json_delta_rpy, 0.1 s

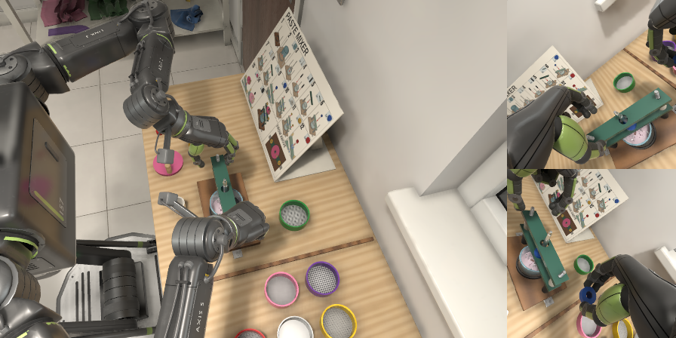R 427 -153 198, 0 0 -100, 84 55 0, 22, tips 15 29 124, 24 65 125, 6 66 125, -10 43 56, -22 42 51. L 410 30 212, 3 -1 -100, -100 3 -3, 45, tips 15 -16 124, 23 -76 126, 7 -77 126, -10 -40 66, -22 -39 59. Base. Camera 366 -435 916, 15 51 -85, 97 -26 2

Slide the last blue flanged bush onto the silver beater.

{"right": {"position": {"x": -1.0, "y": 21.0, "z": 4.7}, "rotation": {"roll": 0.0, "pitch": 0.5, "yaw": 3.1}, "grip": 0.07}, "left": {"position": {"x": -1.6, "y": 22.9, "z": -0.2}, "rotation": {"roll": 0.0, "pitch": -0.1, "yaw": -1.1}}}
